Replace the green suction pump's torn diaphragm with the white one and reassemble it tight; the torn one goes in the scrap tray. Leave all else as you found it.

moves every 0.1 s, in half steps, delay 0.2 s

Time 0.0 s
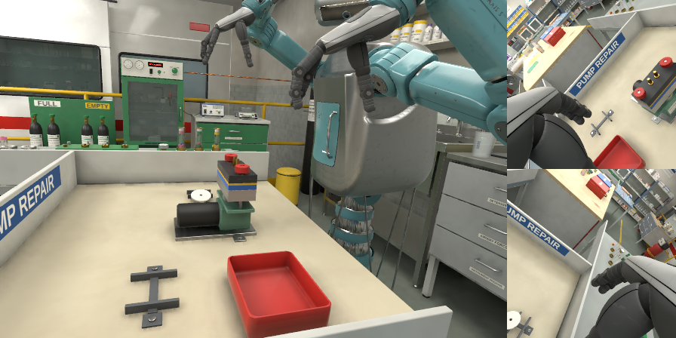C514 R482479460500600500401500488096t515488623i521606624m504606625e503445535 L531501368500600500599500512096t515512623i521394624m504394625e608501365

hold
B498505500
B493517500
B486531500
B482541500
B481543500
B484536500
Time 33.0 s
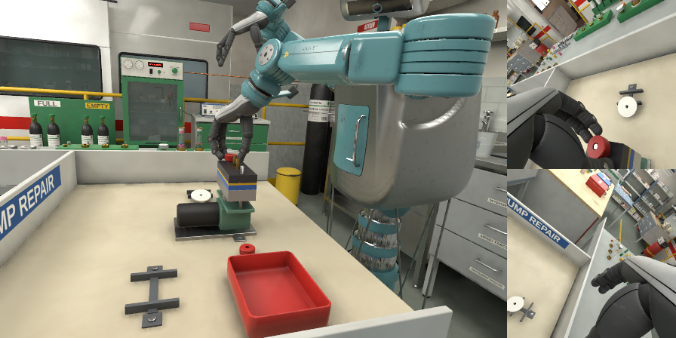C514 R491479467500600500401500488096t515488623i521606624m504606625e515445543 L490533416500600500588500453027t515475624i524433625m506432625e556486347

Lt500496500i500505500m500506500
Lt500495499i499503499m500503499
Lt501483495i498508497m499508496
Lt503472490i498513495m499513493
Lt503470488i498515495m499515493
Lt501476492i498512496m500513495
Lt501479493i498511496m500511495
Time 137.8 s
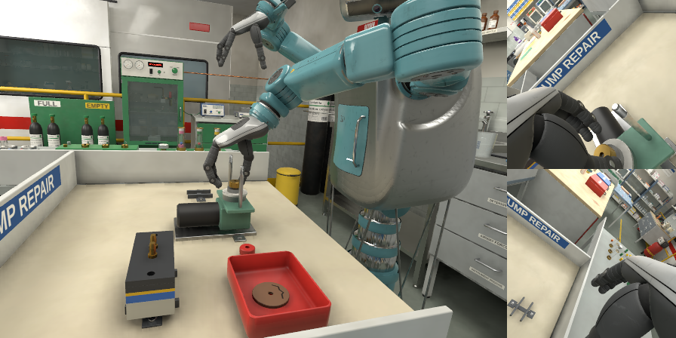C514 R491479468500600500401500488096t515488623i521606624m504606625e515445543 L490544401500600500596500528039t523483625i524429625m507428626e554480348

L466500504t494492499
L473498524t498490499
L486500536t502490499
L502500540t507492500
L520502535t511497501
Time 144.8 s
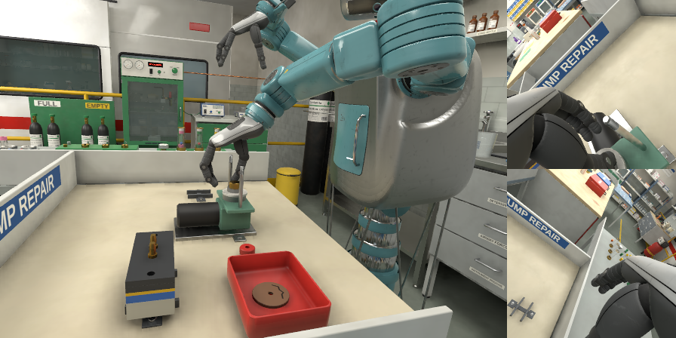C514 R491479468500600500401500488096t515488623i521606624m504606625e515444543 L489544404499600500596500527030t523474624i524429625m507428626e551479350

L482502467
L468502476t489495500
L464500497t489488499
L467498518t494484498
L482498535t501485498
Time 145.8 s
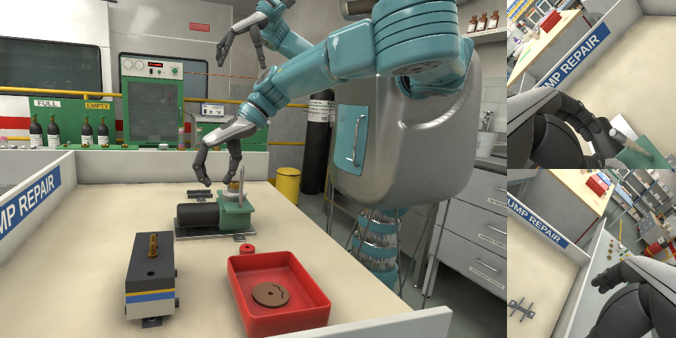C514 R491479467500600500401500488096t515488623i521606624m504606625e515445543 L486544404499600500596501527020t514463621i524429625m507428626e550478351

L541502491500456497500t500522505e486500512
L528500499500416497500t495532508e444500546
L521498503500396497500t490540509e429506563
L519500503500398497500t487544508e436512564
L514506499498434496500t486538503
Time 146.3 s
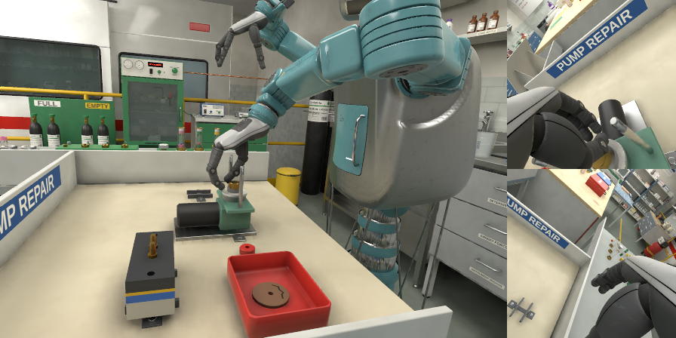C514 R491479467500600500401500488096t515488623i521606624m504606625e515444543 L491545403499600501577501564012t527456619i524429625m507428626e546479353

Lt495503499
L501500501500496500500t500487499
Lt502483500
L500500500
Lt501495500
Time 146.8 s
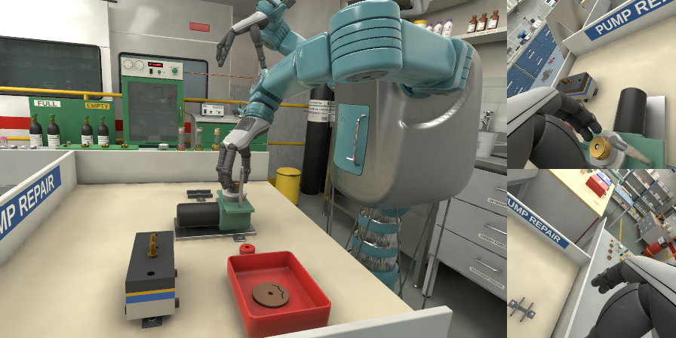C514 R491479467500600500401500488096t515488623i521606624m504606625e515444543 L493545403500600501547500588042t514486625i524429625m507428626e538481362

hold
hold
L499500499
hold
hold
hold
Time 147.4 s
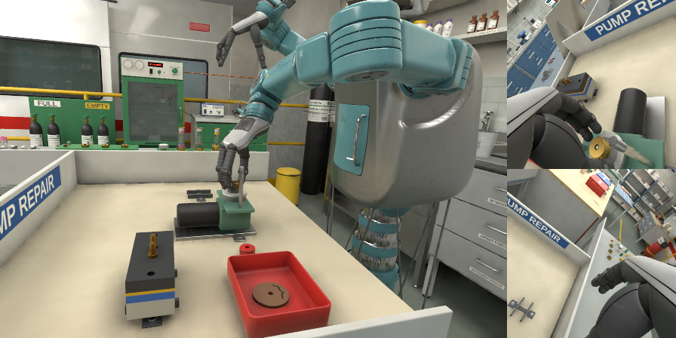C514 R491479467500600500401500488096t515488623i521606624m504606625e515444543 L493545403500600500547500588034t515478625i524429625m507428626e538481362

Lt500494500i500505500m500506500
hold
Lt500494500i500505500m500506500
Lt500495500i500505500m500506500
Lt500495500i500505500m500506500
Lt500500499i500505500m500506500
Li500505500m500501499
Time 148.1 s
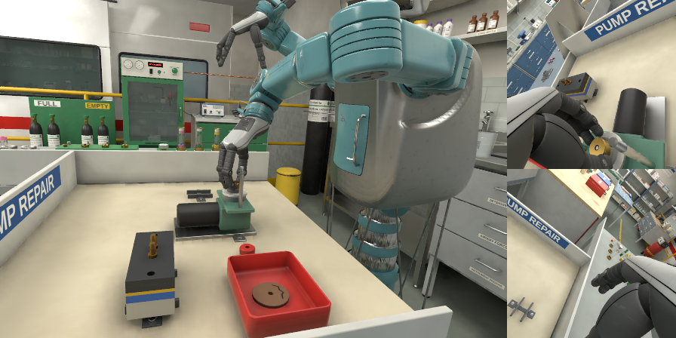C514 R491479467500600500401500488096t515488623i521606624m504606625e515444543 L493545403500600500547500588022t515472625i524435625m507435626e538481362

Lt500500499i500505500
Lt500498500i500501500m500504499
Lt501485497i498505498m499510497
Lt502474492i497510496m499515495
Lt503470489i497514494m499517492
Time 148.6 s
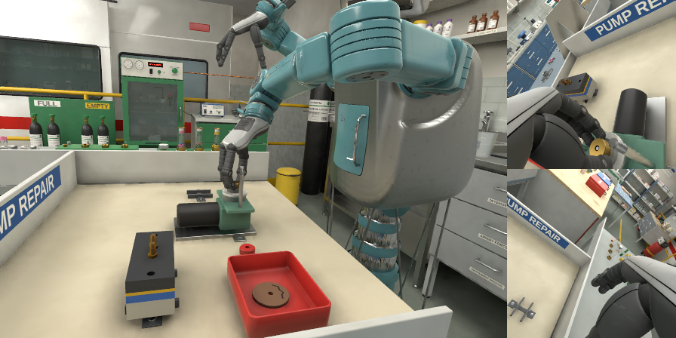C514 R491479467500600500401500488096t515488623i521606624m504606625e515444543 L493545403500600500547500588018t515472625i524440626m507437626e538481362

Lt503470488i498514494m499519491
Lt503470487m498519490
L501500501500512500500t503469487m497520490
L503500500500532500500t504467486i497514494m498521489
L503500497500546500500t505467485i497514494m500522488
L503500497500552500500
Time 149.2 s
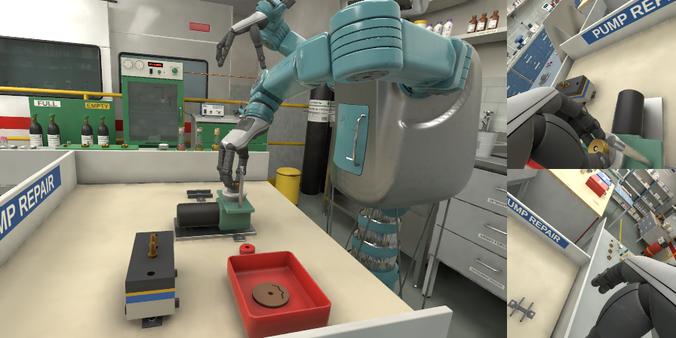C514 R491479468500600500401500488096t515488623i521606624m504606625e515444543 L493545403499600500553500585015t514470624i524442625m505437627e538481362

L503500500501554499500t501466485
L501500501501554499500e539488463
L501500501500546500500t497467485m494518491
L503500503500534500500
L503500500500524500500t494467485
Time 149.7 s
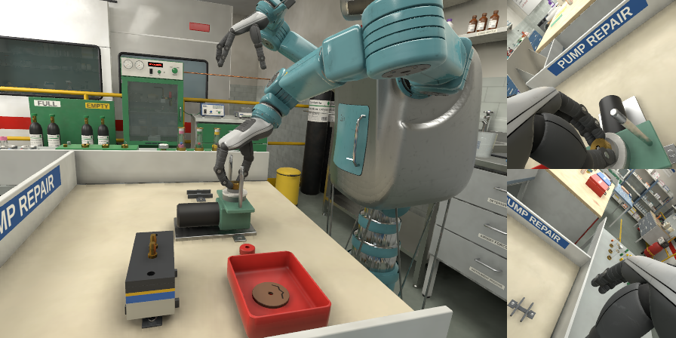C514 R491479467500600500401500488096t515488623i521606624m504606625e515445543 L493545403499600500586501550013t523469624i524441625m509440625e548479352

L503500497500520500500t494469486
L503500494500518500500
L503500494500518497500
L503500494500526497500t492471487i497513495m501518491
L503500494500540500500
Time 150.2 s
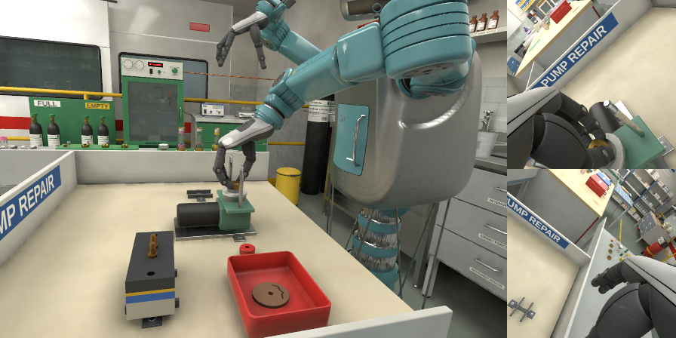C514 R491479468500600500401500488096t515488623i521606624m504606625e515445543 L493545403500600500594500533010t523467623i524443624m504440625e552479349

L503500497500542500500t489471486
L503500497500532500500
L504500496500522500500t486471486
L503500494500520500500e515492492
L504500493499518499500t495472487i497514494m498516492
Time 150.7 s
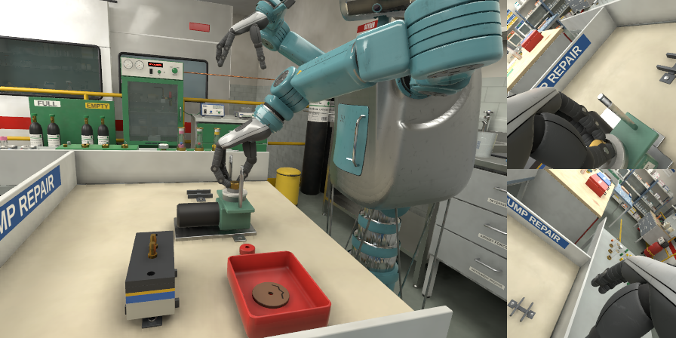C514 R491479468500600500401500488096t515488623i521606624m504606625e515445543 L493545404499600500600501506008t525465623i524443624m507441625e558479346

L504500493499518499500
L504500493501520499500
L505500494501520499500
L505500494500518500500
L504500496499516499500
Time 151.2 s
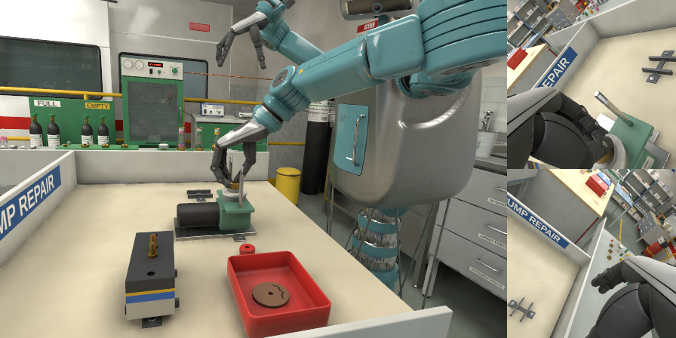C514 R491479467500600500401500488096t515488623i521606624m504606625e515444543 L493545403499600501599501490001t529458620i524443625m507441625e561478344

L504500496499518499500
L504500496499518499500
L505502494500514500500t490485493m499515492
hold
hold
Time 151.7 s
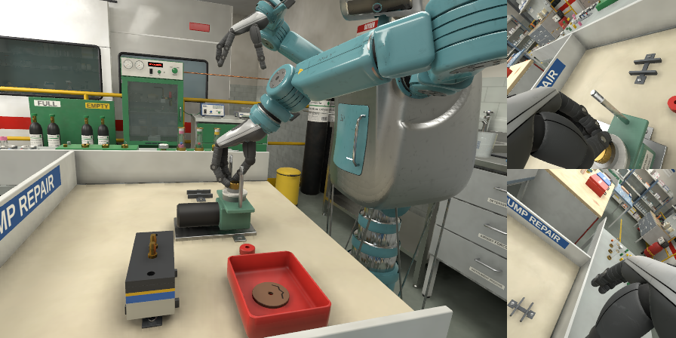C514 R491479467500600500401500488096t515488623i521606624m504606625e515444543 L492545403500600500597500474000t530452618i524443625m506442625e563477343

L505500494499500499500
hold
hold
L501500499500500500500
hold
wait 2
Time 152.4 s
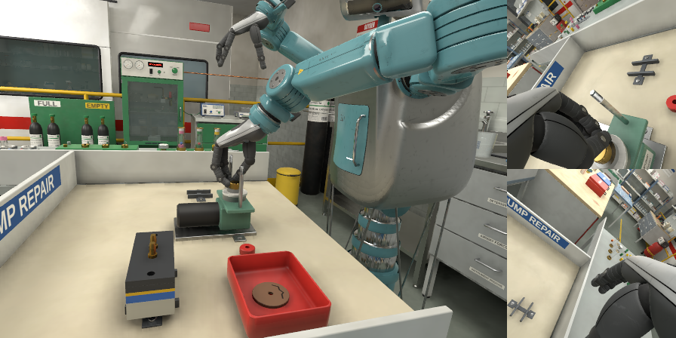C514 R491479467500600500401500488096t515488623i521606624m504606625e515444543 L492545403499600501596501473000t530452618i524443625m506443625e563477343

L500500500
hold
hold
hold
L500500500
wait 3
Lt492487493i498512494
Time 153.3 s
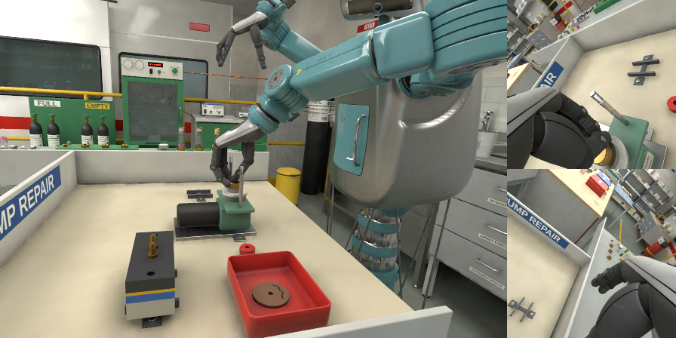C514 R491479467500600500401500488096t515488623i521606624m504606625e515444543 L492545404499600500596501473000t530452618i523445624m506445624e562477343

Lt491495498i499506497m500506496
Lt488510503i500494500m500494499
Lt487523506i500485501m500485501
Lt486527507i501485502m500484502
Lt486530506i500489501m500488502
Lt485531505m500496501
Lt483524501
Lt493507500
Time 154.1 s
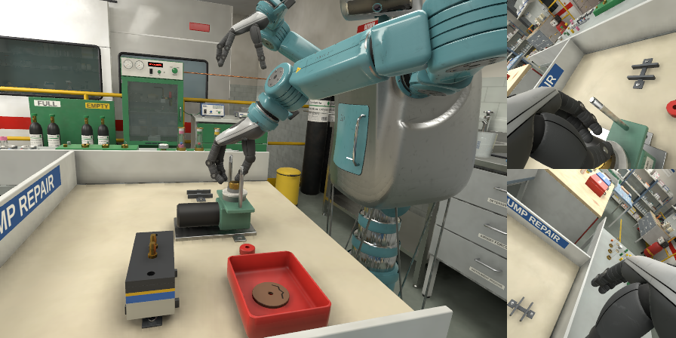C514 R491479468500600500401500488096t515488623i521606624m504606625e515444543 L492544405499600501596501472022t524467623i524430625m506429625e562477344

Lt502494500
Lt505490500
Lt505492500
hold
Lt501498500
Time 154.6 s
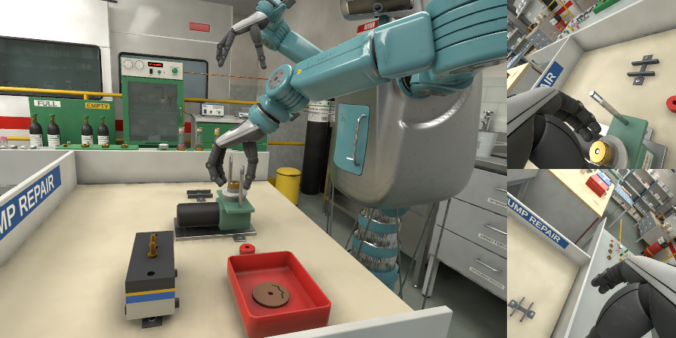C514 R491479467500600500401500488096t515488623i521606624m504606625e515444543 L492545404500600500596501473039t513482625i523429625m506429625e562477343

L500500500500496500500
L506500497499466499500
L508500494499432499500
L504500496500412500500
L499500499500408500500e435502541
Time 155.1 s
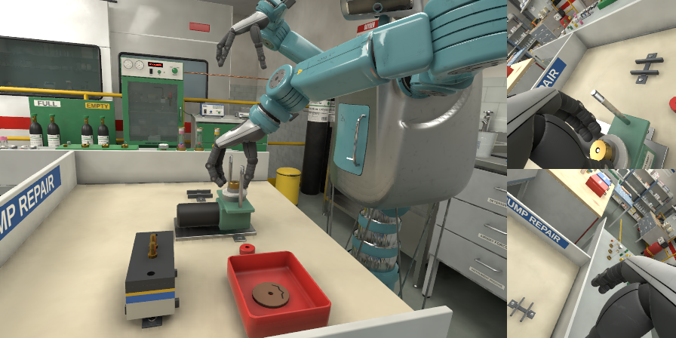C514 R491479467500600500401500488096t515488623i521606624m504606625e515444543 L492545403500600500598500482035t515478624i523429625m506429625e562478344

L499500501500408500500
L499500501499406501500
L500500500499406501500e432508562
L500500500499412499500
L500500500499442499500
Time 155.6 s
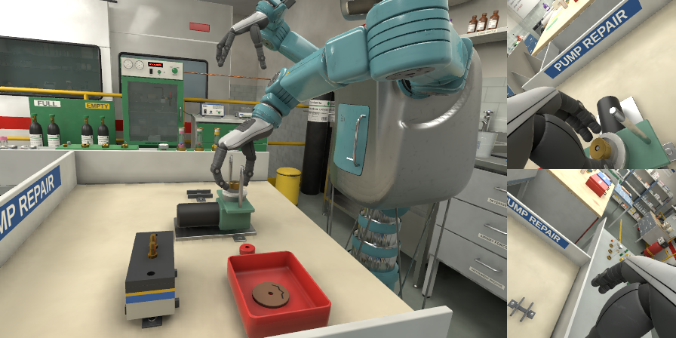C514 R491479467500600500401500488096t515488623i521606624m504606625e515444543 L493545403500600501579500561034t515478624i523429625m506429625e546480354

hold
L500500500500496500500
hold
Lt500498500i500501500m500502500
Lt500495500i500504500m500505500
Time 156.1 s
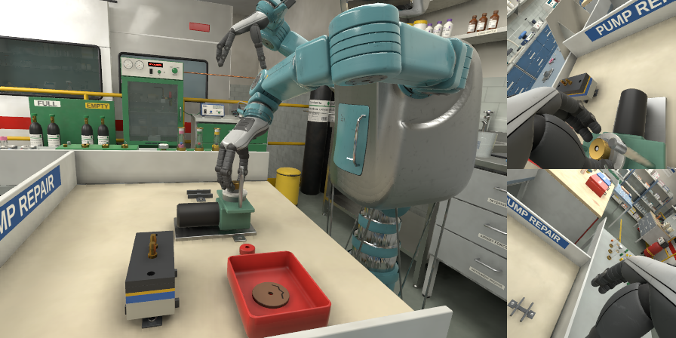C514 R491479467500600500401500488096t515488623i521606624m504606625e515444543 L493545403500600500547500588034t515478624i523429625m506429625e538482362

Lm500505500
Lt500495500i500503500m500505500
Lt500496500i500503500m500505500
Lt500496500i500503500m500505500
Lt500501500i500504501m500505500
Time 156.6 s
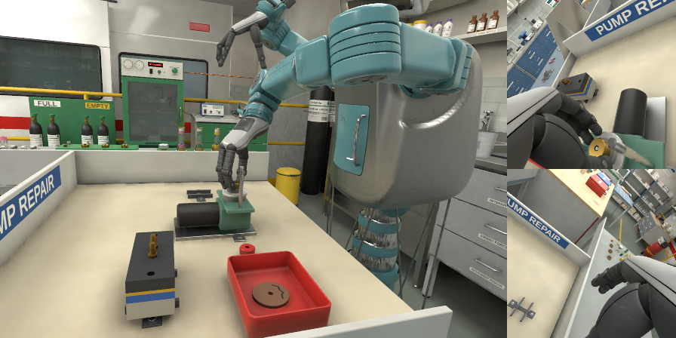C514 R491479467500600500401500488096t515488623i521606624m504606625e515444543 L493545403500600500547500588024t515473624i523433625m506434625e538482362

Lm500501500
Li500505500m500500499
Li500507500
hold
Lt500498500i500502500
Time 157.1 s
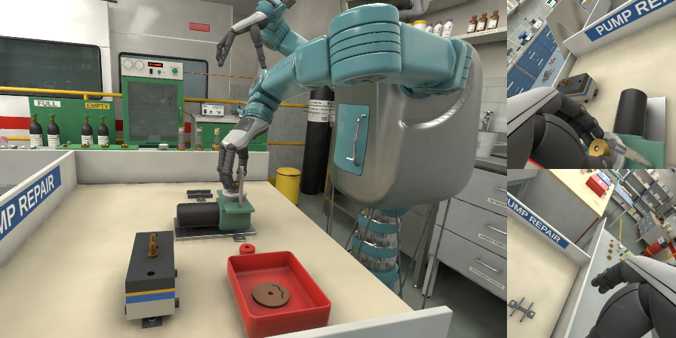C514 R491479467500600500401500488096t515488623i521606624m504606625e515444543 L493545403500600500547500588021t515474625i523438626m506437626e538482362

Lt501488497i499505497m500505498
Lt502481495i499508496m500508497
hold
Lt502481494i498510497m500508497
L500498500500502500500t502478492i497511496m499510496
L500498500500520500500t502476491i497512495
L499500499500540500500m499511495
L500498500500550500500i498513495
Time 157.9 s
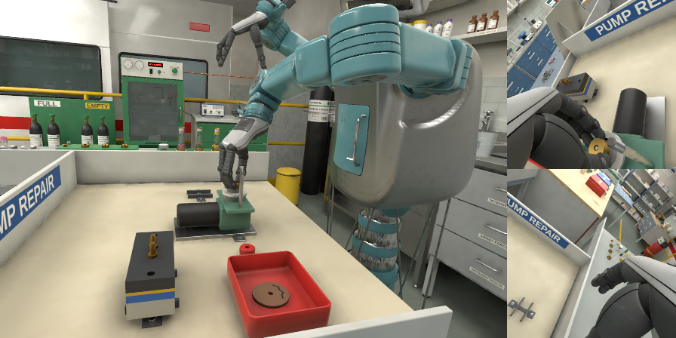C514 R491479467500600500401500488096t515488623i521606624m504606625e515444543 L493545403500600500547500588016t515470624i524441625m506438625e538482362

L500498500501552501500t500473490i498515494m500511495e535486464
L500500500501554501500t499471488i497517493m500512494
L500498500500554500500t498468486i497518493m500513494
L500498500500554500500i497518492
L500498500500552500500t493468486i497519492
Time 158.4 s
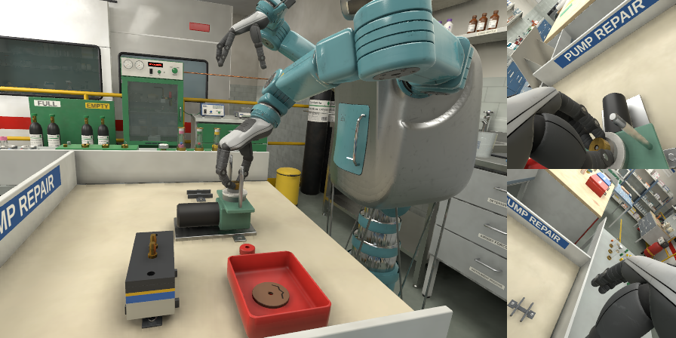C514 R491479467500600500401500488096t515488623i521606624m504606625e515444543 L493545403500600500580500560014t521470624i524441625m505441624e546480354

L501498501500540500500t490468486m500510495
L501498501500528500500t494468486i496517493m500511494
L500500500500498500500
hold
hold
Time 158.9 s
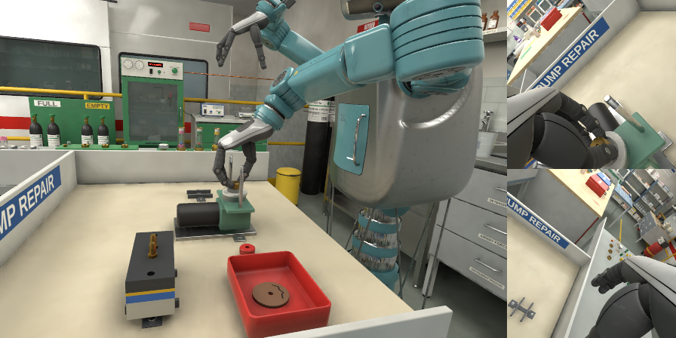C514 R491479467500600500401500488096t515488623i521606624m504606625e515444543 L493545403500600500597500526011t527467623i525441625m504443623e554480348

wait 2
Lt495470487
Lt493476490i496512495m501507496
Lt493493497i499500498m501497499
Lt491507501i499491500m502488502
Lt490511501i500489500m502486502
Lt488512501i499488501m502488502
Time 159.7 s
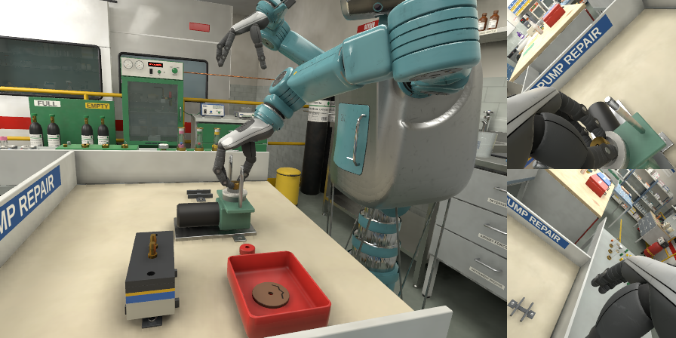C514 R491479467500600500401500488096t515488623i521606624m504606625e515444543 L493545403500600500595500531012t527467623i525440625m504442623e553480348

Lt491508500i499494501m501495501
Lt497502500i499499500m500499500
Lt501499500m500501500
hold
Lm500501500
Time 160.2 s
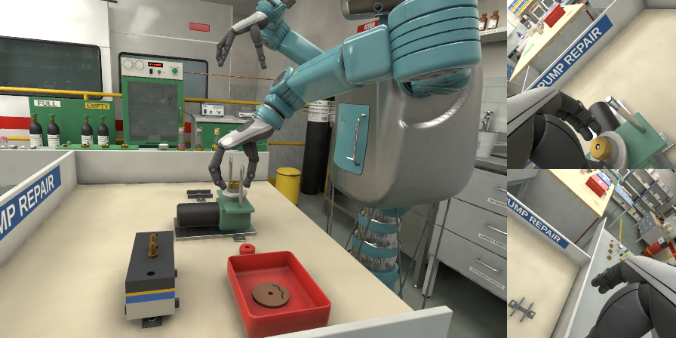C514 R491479467500600500401500488096t515488623i521606624m504606625e515444543 L493545403500600500595500531037t513479624i524428626m507427625e553480348

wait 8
L501498501
hold
hold
hold
L500484500t500504500i500495500m500495500
L500462500t500510500i500490500m500490500
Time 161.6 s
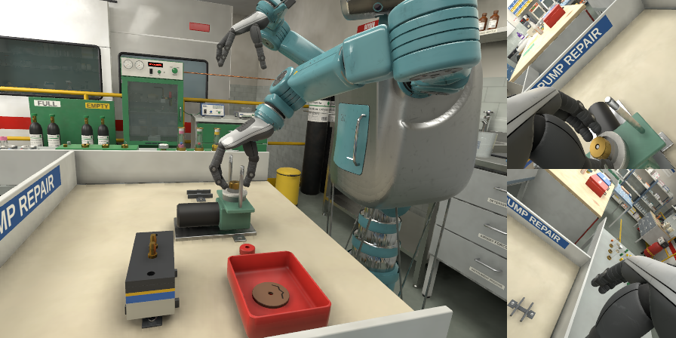C514 R491479467500600500401500488096t515488623i521606624m504606625e515444543 L493545403500600500595500531034t515478624i524429625m507429625e553480348

L500434500t500515500i500485500m500485500
L497420494t500513500i500488500m500488500e511458497
L489430471e524464489
L476450443i500497500
L464474418500502500500
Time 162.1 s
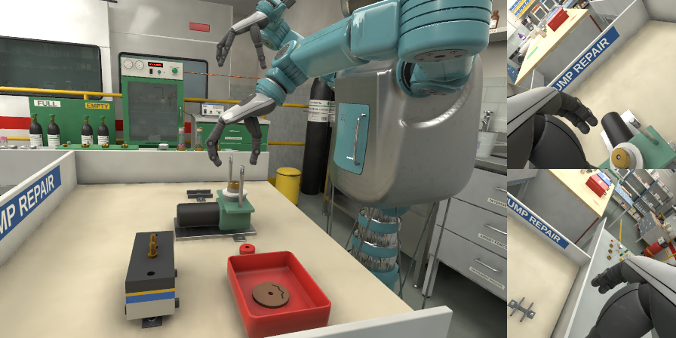C514 R491479467500600500401500488096t515488623i521606624m504606625e515444543 L492529400500600500595500531065t515493624i524413625m507413625e557472347

L458490404
L457504399500502500500
L457512401500502500500
L458524404499502501500
L459534406499502501500
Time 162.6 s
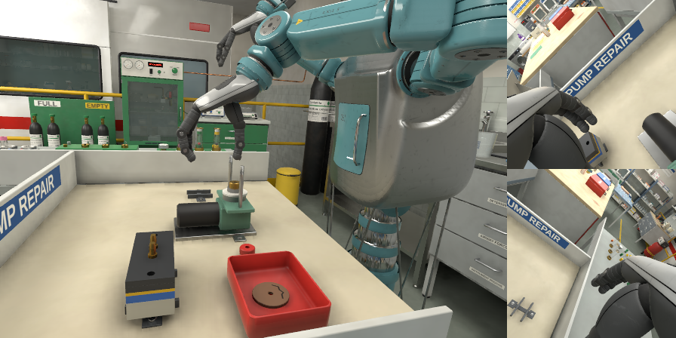C514 R491479467500600500401500488096t515488623i521606624m504606625e515444543 L483526378500600500596499529067t515495624i524412625m507412625e565474342

L459540406499502501500e501510499
L461544410500502500500e492506503
L464542418
L470540426499502501500
L478534450
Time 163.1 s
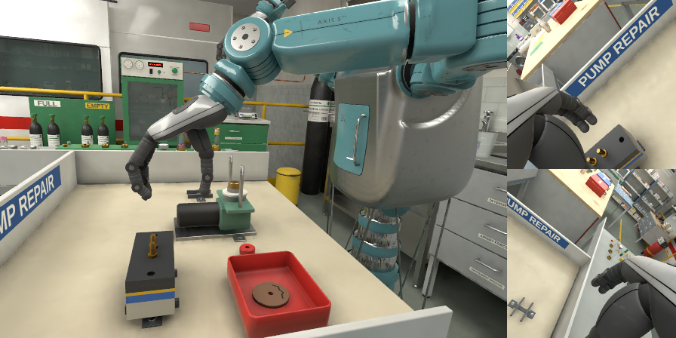C514 R491479467500600500401500488096t515488623i521606624m504606625e515444543 L473536353501600500596499527067t515495624i524412625m507412625e567477341

L489528474
L495516490
hold
hold
hold
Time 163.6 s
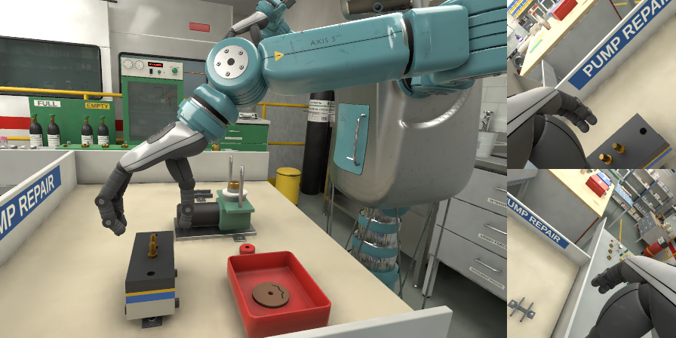C514 R491479467500600500401500488096t515488623i521606624m504606625e515444543 L469543344500600500596500527067t515495624i524412625m507412625e564480343

L501516501
L500532503
L499548501
L500556500
L500558500
L500556500
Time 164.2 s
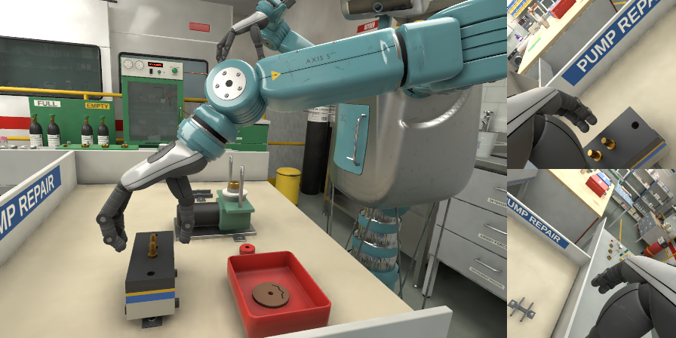C514 R491479467500600500401500488096t515488623i521606624m504606625e515444543 L469552344500600500596500527067t515495624i524412625m507412625e562484344

L500546500
L500534500
L500518500
L500506500
hold
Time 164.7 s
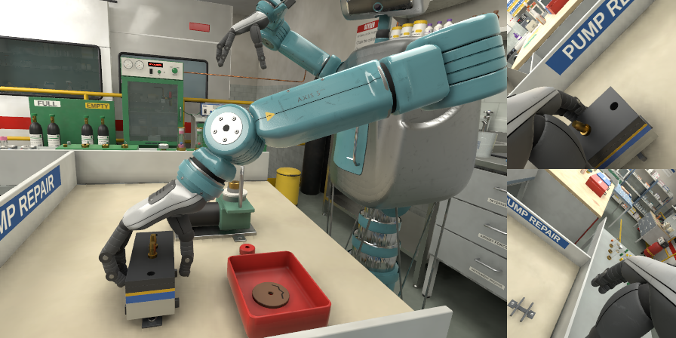C514 R491479467500600500401500488096t515488623i521606624m504606625e515444543 L469563344500600500596500527067t515495624i524412625m507412625e560488345

hold
Lt500495500i500505500m500505500
hold
Lt500495500i500505500m500505500
Lt500496500i500505500m500505500
Lt500496500i500505500m500505500
Lt500496500i500501500m500501500
